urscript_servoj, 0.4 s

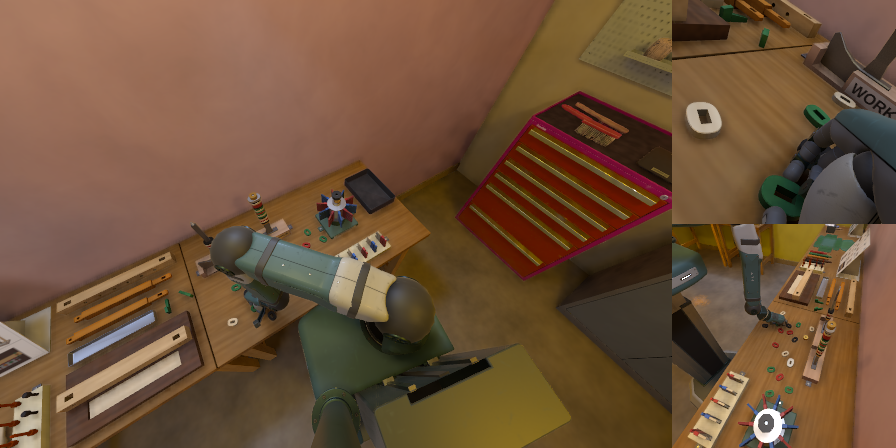R joints -52 79 108 -47 26, 323 383 -4, -15 23 -96, 85 53 0, 14, tips 17 25 106, 17 65 107, 6 43 73. Torso joints 780. Base. Camera 5 150 978, 51 -18 -84, -33 -94 0
servoj([-0.9084, 1.3872, 1.8830, -0.8235, 0.4463])
rq_move(218)
set_thumb([0.017, 0.025, 0.106])
set_index([0.017, 0.065, 0.107])
set_middle([0.006, 0.043, 0.073])
set_torso([0.780])
set_base([0.000, 0.000, 0.0000])

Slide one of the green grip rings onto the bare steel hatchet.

servoj([-0.9026, 1.4397, 1.8860, -0.9589, 0.6925])
rq_move(225)
set_thumb([0.017, 0.027, 0.105])
set_index([0.018, 0.063, 0.107])
set_middle([0.006, 0.043, 0.069])
set_base([0.000, 0.000, -0.0001])
